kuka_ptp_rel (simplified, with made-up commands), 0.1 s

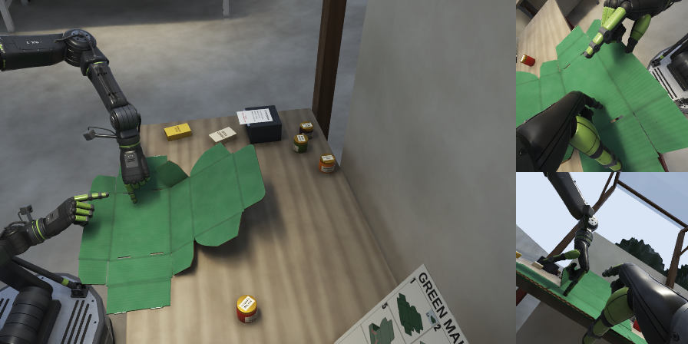R joints 12 24 -80 97 -96 -59 115, 369 43 52, 82 36 -44, 41 15 90, 78, tips 13 -20 119, 21 106 124, 5 40 64, -9 37 59, -21 38 54. L joints 73 45 -99 97 81 -53 -22, 433 174 33, -7 31 -95, -25 92 31, 69, tips 15 16 122, 18 -95 127, 6 -40 64, -9 -38 58, -21 -37 55. Torso joints 446. Base. Camera 824 -827 989, -1 75 -67, 100 2 1

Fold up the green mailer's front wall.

R: PTP_REL {A1 -0.30, A2 0.00, A3 1.47, A4 2.25, A5 4.97, A6 1.73, A7 -4.60}
R: GRIP(63.2)
L: GRIP(70.5)
